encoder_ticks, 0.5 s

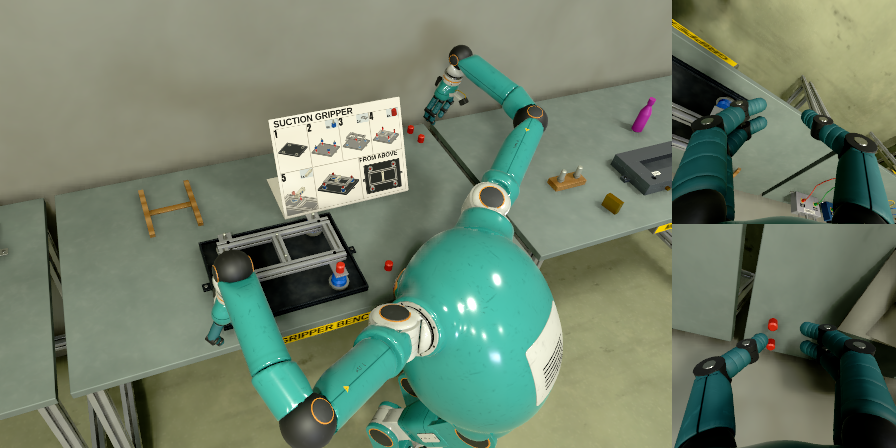R joints 126 116 -95 76 104 -91 -91, 421 -643 149, 15 0 -99, 20 98 3, 35, tips 0 -27 146, 12 26 147, -12 26 146. L joints 101 119 -52 117 -65 96 119, 381 417 198, 14 0 -99, 0 100 0, 38, tips 0 28 145, 12 -27 147, -12 -27 147. Torso joints 387. Base. Camera -143 887 1242, 36 -60 -72, -82 -56 6
3484,3368,971,2911,3230,1009,1008,35,0,-27,146,12,26,147,-12,26,146,3201,3407,1457,3381,1308,3140,3407,38,0,28,145,12,-27,147,-12,-27,147,387,0,0,2048

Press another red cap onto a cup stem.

3384,3296,891,2777,3326,1167,811,35,0,-27,146,12,26,147,-12,26,146,3201,3406,1456,3381,1307,3140,3406,38,0,28,145,12,-27,147,-12,-27,146,387,0,0,2048
